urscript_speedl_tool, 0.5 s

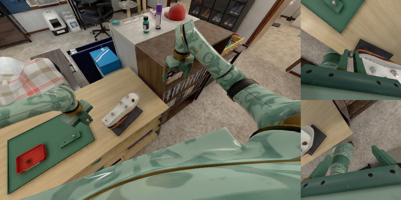R 129 397 408, 0 100 0, 95 0 31, 110. L -316 518 218, 0 100 0, 46 0 89, 15. Base. Camera 711, 0 83 56, 100 0 0

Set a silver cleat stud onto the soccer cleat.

speedl(in_tool([0.000, 0.000, 0.000, 0.00, 0.00, 0.00]), a=5) # right
rq_move(0) # right
speedl(in_tool([-0.096, 0.089, -0.020, 0.01, 0.00, -0.34]), a=5) # left
rq_move(255) # left
set_base([0.000, 0.000, 0.000])
